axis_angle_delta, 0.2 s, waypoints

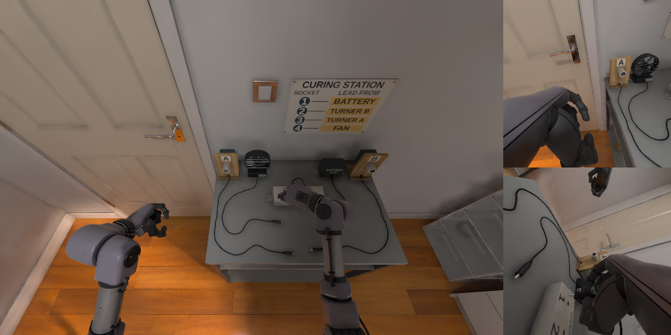R 597 -145 904, 60 8 -80, 21 94 25, 0, tips 15 35 108, 22 55 109, 5 45 63, -12 43 56, -28 40 51. L 455 275 979, 3 -41 -91, -96 -27 9, 11, tips 16 -28 108, 22 -64 109, 5 -44 74, -11 -40 66, -27 -38 60. Base. Head 0 54. Camera 233 0 1603, 58 0 -81, 0 -100 0

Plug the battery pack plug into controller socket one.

right position: 0.6 1.2 0.2; rotation: -0.42 -0.50 0.76 6.0; thumb: 0.4 1.2 -0.6; index: -0.1 -1.1 -0.7; middle: 0.0 0.0 0.1; ring: 0.0 0.1 0.0; little: 0.0 0.0 0.0
left position: 0.0 0.0 0.0; gripper: 1.1; thumb: 0.0 0.0 -0.1; index: 0.0 0.0 0.0; middle: 0.0 0.0 0.1; ring: 0.0 0.0 0.0; little: 0.0 0.0 0.0
base: 0.0 0.0 0.0
head: -0.1 0.0
